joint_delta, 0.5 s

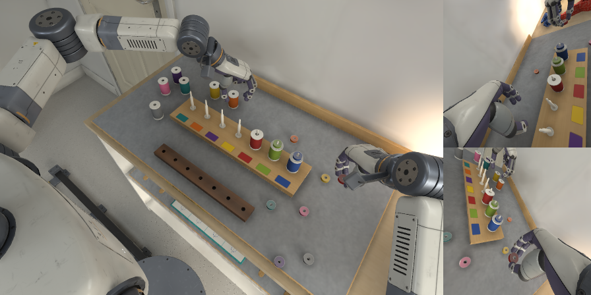R joints 51 55 -31 96 81 -81 -18, 574 -304 119, 0 0 -100, 71 71 0, 17, tips 15 30 124, 24 62 125, 6 62 125, -9 40 59, -21 40 53. L joints 96 34 -93 92 84 -54 19, 618 58 136, 0 -1 -100, -74 67 -1, 43, tips 16 -18 125, 23 -75 125, 6 -76 125, -10 -41 66, -21 -39 59. Torso joints 655. Camera 167 -262 672, 43 37 -82, 63 -78 -2

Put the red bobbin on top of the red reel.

R577375428565405462676485t501512497i499493498m500495498r499501498l500501499 L467569524397610501265499t500500500i500500500m500500500r500500500l500500500
